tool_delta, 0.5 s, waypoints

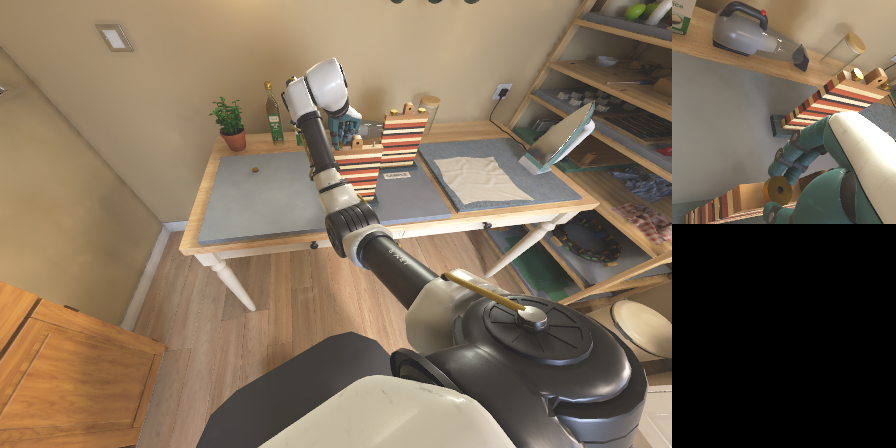R 16 371 620, -1 100 0, 43 0 90, 20, tips 14 30 124, 24 64 125, 7 65 125, -10 43 56, -22 42 51. Base. Head -29 49. Camera 666, 1 78 63, 100 -2 0

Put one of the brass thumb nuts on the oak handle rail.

R499501500500498451508t500497500i500505500m500504500r500500500l500500500 B500500500
